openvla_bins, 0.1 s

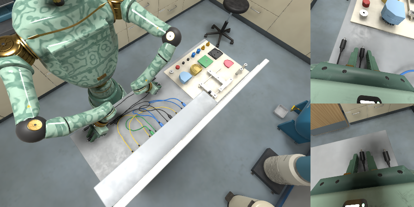R -354 188 821, -56 73 40, -68 -68 28, 25. L 17 -119 979, 50 -14 86, 68 68 -29, 25. Base. Camera 855, 4 -42 -91

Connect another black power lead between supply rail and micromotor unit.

128 128 128 128 128 128 0 128 128 128 128 128 128 0 128 128 128
